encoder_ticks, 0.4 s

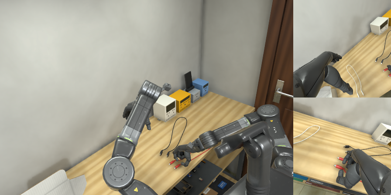R joints 103 53 -108 119 51 -47 91, 502 -128 29, 0 38 -93, 100 0 0, 11, tips 18 28 106, 17 66 107, 6 43 75, -10 40 66, -21 39 60. L joints 125 17 -76 74 78 -98 55, 558 49 364, 0 0 -100, -100 0 0, 96, tips 15 12 123, 21 -106 124, 4 -106 125, -13 -107 122, -28 -104 102. Torso joints 209. Base. Camera -178 533 1012, 70 -50 -52, -62 -78 -7
3222,2652,814,3404,2623,1510,3089,11,18,28,106,17,66,107,6,43,75,-10,40,66,-21,39,60,3471,2240,1184,2891,2939,929,2677,96,15,12,123,21,-106,124,4,-106,125,-13,-107,122,-28,-104,102,209,0,0,2048

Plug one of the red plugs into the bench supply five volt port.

3178,2634,805,3358,2607,1569,3048,11,18,28,107,18,66,108,6,43,75,-10,40,66,-21,39,60,3471,2240,1184,2891,2939,928,2677,96,15,12,123,21,-106,124,4,-106,125,-13,-107,122,-28,-104,102,209,0,0,2048
